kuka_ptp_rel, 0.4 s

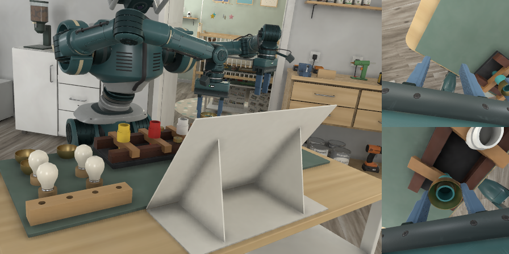R joints 110 -11 -104 81 -68 76 -48, 368 142 114, 0 0 -100, -71 -71 0, 56. L joints 119 81 -101 114 -78 104 -127, 362 386 190, 0 0 -100, 34 -94 1, 56. Torso joints 315. Base. Camera 1290 -630 444, -76 58 -30, 58 81 10

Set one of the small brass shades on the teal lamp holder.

R: PTP_REL {A1 -0.07, A2 -0.03, A3 -0.05, A4 0.03, A5 -0.03, A6 -0.04, A7 0.06}
R: GRIP(70.1)
